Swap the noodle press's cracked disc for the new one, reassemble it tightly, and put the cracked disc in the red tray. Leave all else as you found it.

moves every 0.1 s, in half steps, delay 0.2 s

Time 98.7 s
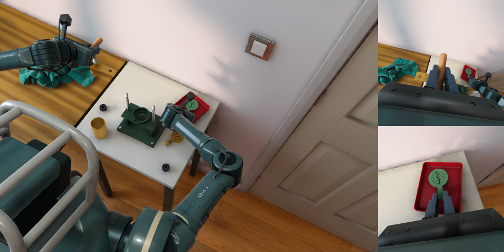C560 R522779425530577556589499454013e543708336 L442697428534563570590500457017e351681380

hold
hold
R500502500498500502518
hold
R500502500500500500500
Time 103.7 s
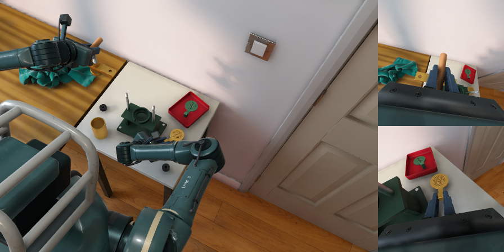C560 R503778392562559552564500423013e530706345 L442697428534563570590500457017e351681380

hold
hold
hold
R498480498500498500500
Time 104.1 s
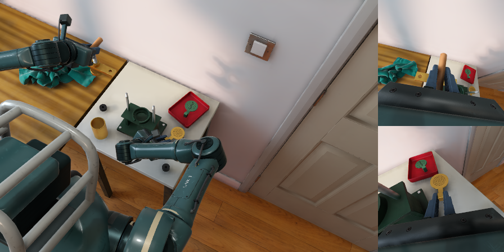C560 R503775392562559552564500423013e530705345 L442697428534563570590500457017e351681380

R496456498500496500500
R494430498500494500500e510448504
R494412498498494500500e508420506
R492402498498494500500e510414502
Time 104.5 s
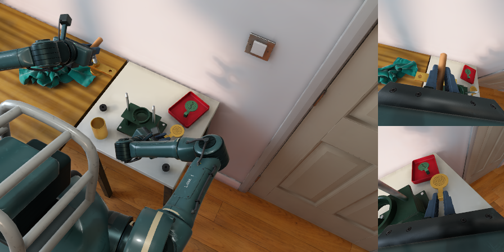C560 R502768392561559553566500425013e532702345 L442697428534563570590500457017e351681380

R490398498500492498500e514426494
R488398498500490498500e512432490
R486398500500490500500
R476400509500488500500
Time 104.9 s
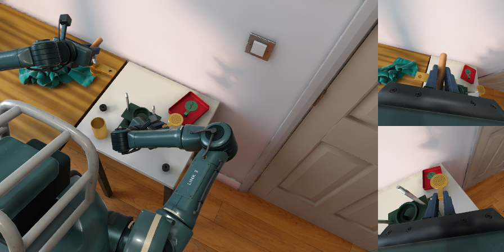C560 R500747392557559557570500429013e534685345 L442697428534563569590500457017e351680380

R462406517500482500500
R447414527500478500500
R435426534500474498500
R421450536502470498500e464470511
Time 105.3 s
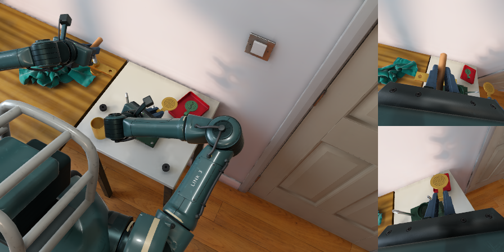C560 R493725394550560563578500438013e535672342 L442697428534563570590500457017e351680380

R417482534502470500500e460488517
R438532517502480500500e466516521
R466578499e475538523
R484602488500500502500
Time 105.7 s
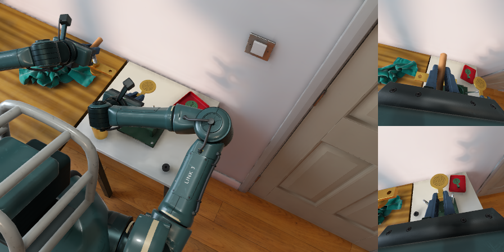C560 R476717402536559572589500455013e528666344 L442697428534563570590500457017e351681380

R490602484
R492598484500504500500
R494588484500504500500
R496568488
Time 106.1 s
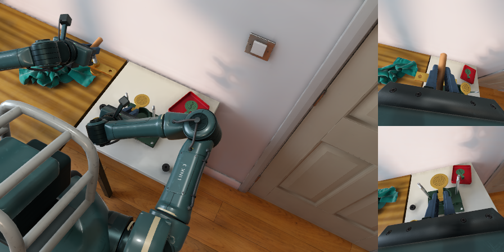C560 R473739399536560572590500456013e523677349 L442697428534563570590500457017e351681380

R498544494500502502500e490524504
R498522498e492510504
hold
hold
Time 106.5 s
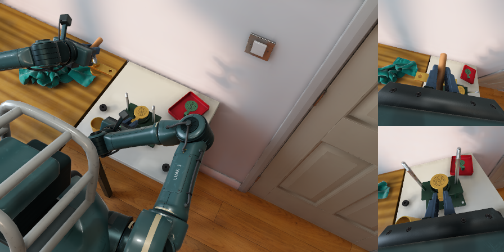C560 R472752398537560571589500454013e519687351 L442697428534563570590500457017e351681380

hold
hold
hold
hold
R500496500
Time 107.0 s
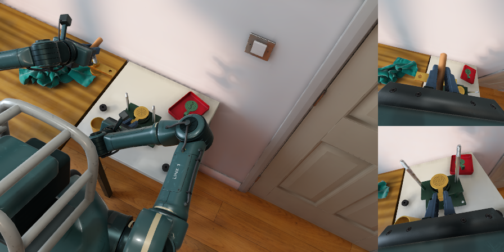C560 R472753398537560571589500454013e518687351 L442697428534563570590500457017e351680380

hold
hold
hold
R500508500
R498516500502498502500
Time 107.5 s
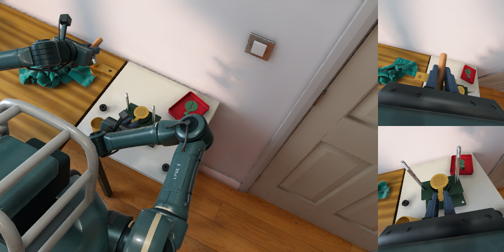C560 R472752398537560571589500454013e519687351 L442697428534563570590500457017e351680380

R498518500
R500516498
R500516498
R498516500
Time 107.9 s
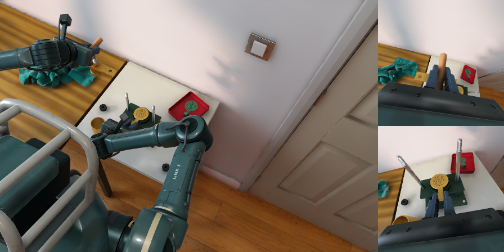C560 R472756398536560572589501454013e518689351 L442697428534563570590500457017e351680380

R498514500
R500512500
hold
hold
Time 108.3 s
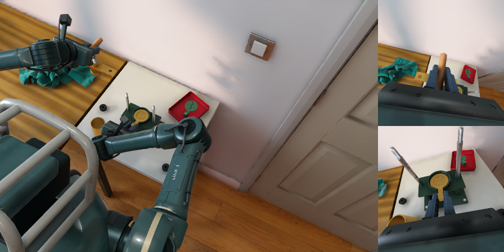C560 R472759398536560572589501454013e518691351 L442697428534563570590500457017e351680380

hold
R500502498500500500520
hold
hold
hold
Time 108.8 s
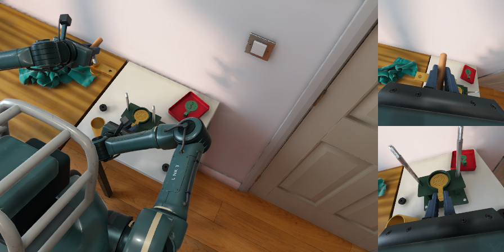C560 R472759398536559572589502454013e518692351 L442697428534563570590500457017e351680380

hold
hold
R496490496
R490474488
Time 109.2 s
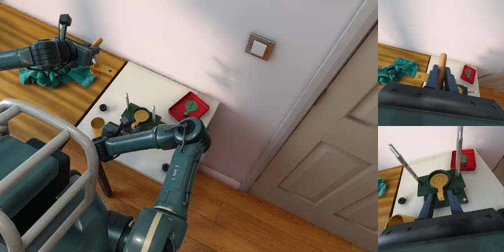C560 R472760398536559572589502454033e518692351 L442697428534563570590500457017e351680380

R469470479498492500540
R443480475498480500500e474482509
R421496476498470500500
R411512476496466498500
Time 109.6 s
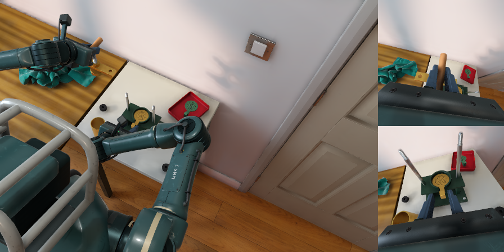C560 R468755395534560572590501456038e517690352 L442697428534563570590500457017e351680380

R407518478496464500500
R409522478496464500500
R426522488498470500500
R452522501498480500500e476504503
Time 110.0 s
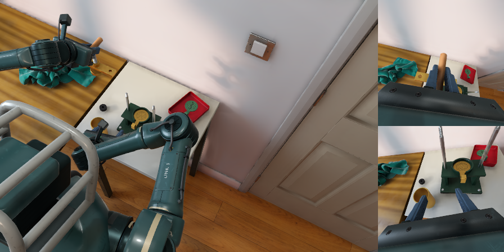C560 R450757390516562577598500480073e508690354 L442697428534563570590499457017e351681380

R476516509498490500500
R492506506500496500500
hold
hold
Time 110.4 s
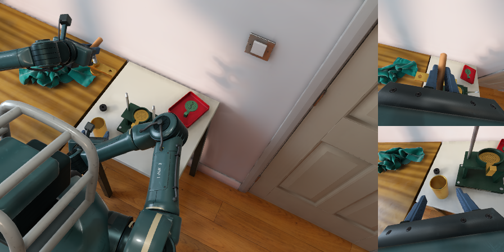C560 R438761390503563578600500496073e502692354 L442697428534563570590500457017e351681380

hold
hold
R500508510
R499518522
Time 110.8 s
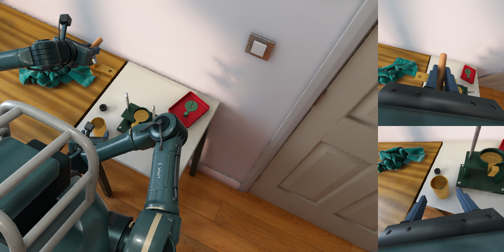C560 R438761390503563578600500496073e502692354 L442697428534563570590500457017e351681380

R497524530
R497524532
R499522528
R501520524
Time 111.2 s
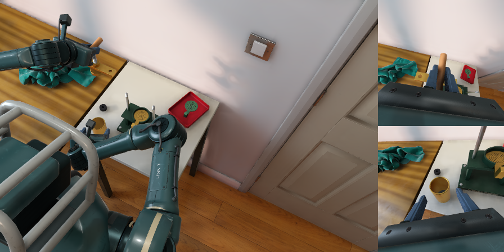C560 R437765395503563578600500496073e501694354 L442697428534563570590500457017e351681380

R501518522
R499518522
R501516522
R500514518
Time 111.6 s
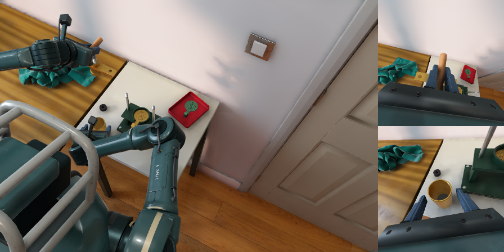C560 R438770401503563578600500496073e500697354 L442697428534563570590500457017e351681380

R500508510
hold
hold
R502498500500500500460
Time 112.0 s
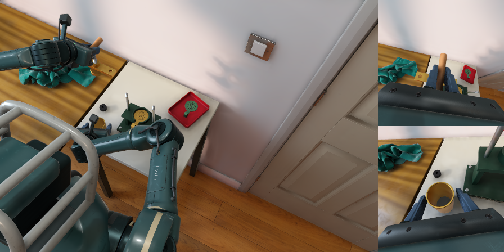C560 R438772404503563578600500496073e499699354 L442697428534563570590500457017e351681380

R502498500500500500460
R500500500500500500460
R500500500500500500460
R500500500500500500460
R500500500500500500490
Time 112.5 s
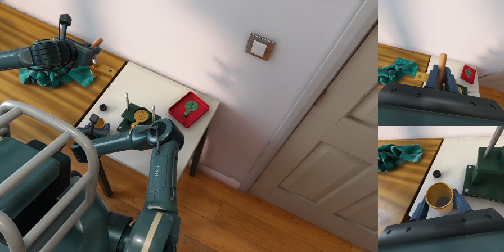C560 R438772404503563578600500496055e500699354 L442697428534563570590500457017e351681380

R500498500500500500490
R500492500500500500490
R500484500e498482502
R500474500
R498472498
R500472498
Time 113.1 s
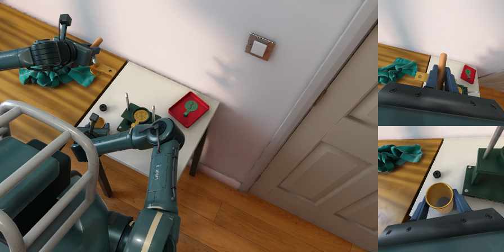C560 R438771404503563578600500496054e500697354 L442697428534563570590500457017e351681380

R500474500
hold
hold
R500498498
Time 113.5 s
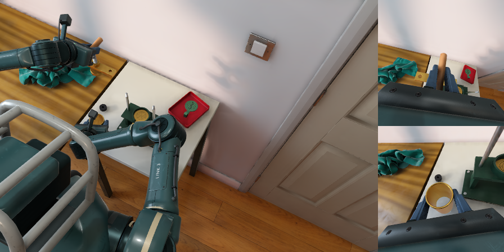C560 R438765404503563578600500496054e501694354 L442697428534563570590500457017e351681380

hold
R500494498
R506480490500504500500
R513462478502510500500
R529442465502516500500
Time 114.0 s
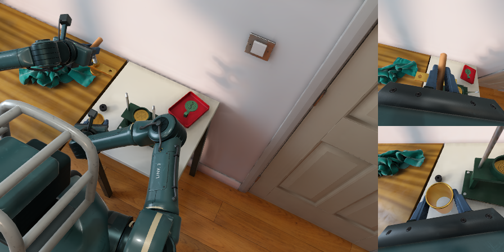C560 R438765404503563578600500496054e501693354 L442697428534563570590499457017e351681380

R545428461500522498500
R561422469500526498500e534450495
R576424478500528498500e544450491
R586430488500528498500e556452485
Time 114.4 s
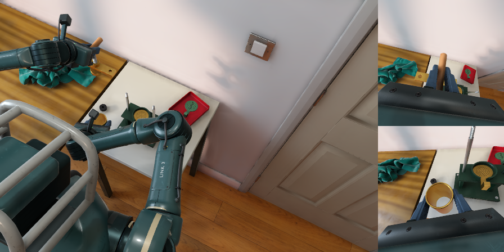C560 R444753397512563577599500485054e505687354 L442697428534563570590499457017e351681380

R590440498498528498500
R587468526500526500500
R579502552500520500500
R565520563500514498500
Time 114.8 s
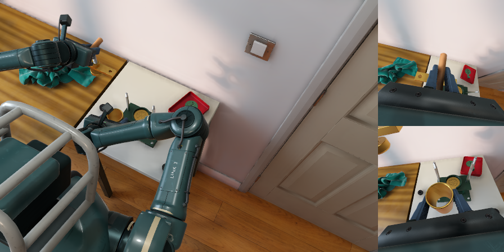C560 R461738394527563572594499466054e516677351 L442697428534563569590499457017e351681380

R545518561502508498500
R529510549502504500500 L498498498
R519502538
R510498520
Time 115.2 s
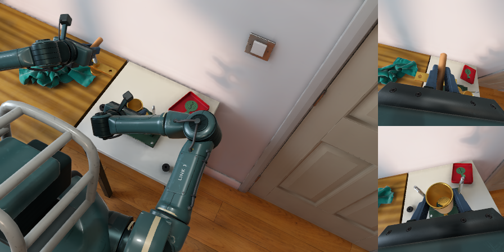C560 R476741406536563569589498455054e523680349 L442697428534563570590500457017e351681380

Re500494500
hold
hold
hold
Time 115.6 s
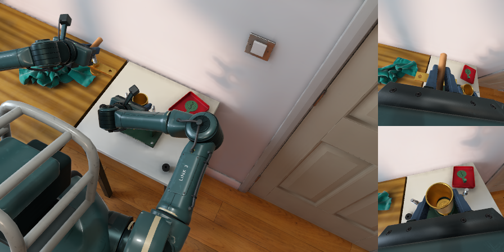C560 R479741411536563569589499454054e524680349 L442697428534563570590500457017e351681380

hold
R498500500
hold
hold
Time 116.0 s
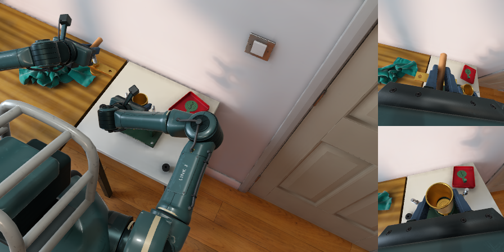C560 R479741411536563569589499454054e524680349 L442697428534563569590500457017e351681380

R500498498
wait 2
R500506498
R500514498502500502500
R498516498
R498516498502500502500
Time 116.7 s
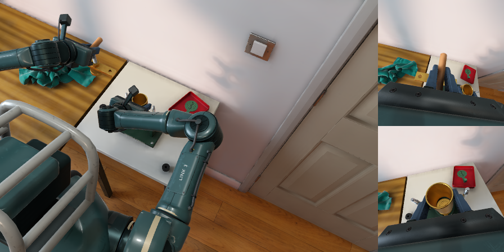C560 R479742411536563569589499454054e524680349 L442697428534563570590500457017e351681380

R498514500
R500514500
R500512500
R500510498
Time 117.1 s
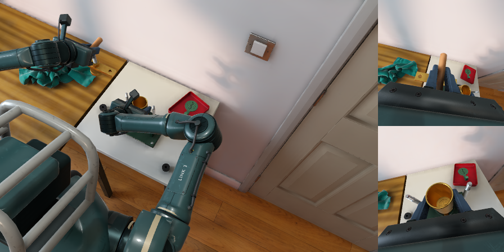C560 R478746411535563570589500455054e524683349 L442697428534563570590500457017e351681380

R500504498
hold
hold
R500500500500500500510
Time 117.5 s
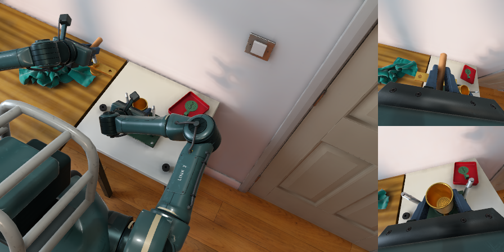C560 R478749411535563570589501455054e523685350 L442697428534563570590500457017e351681380

R500500500500500500507
hold
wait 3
R498494492
R492482480
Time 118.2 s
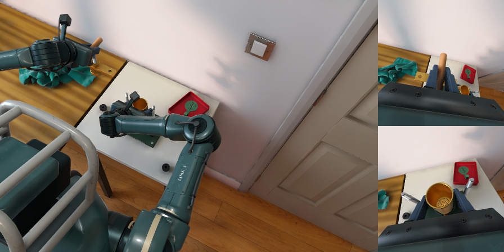C560 R478749411535563570589501454061e523685350 L442697428534563570590500457017e351681380

R487472466498502500500
R485470452496500502500e498474498
R495484446488500506500e516480492
R517512444478500511500
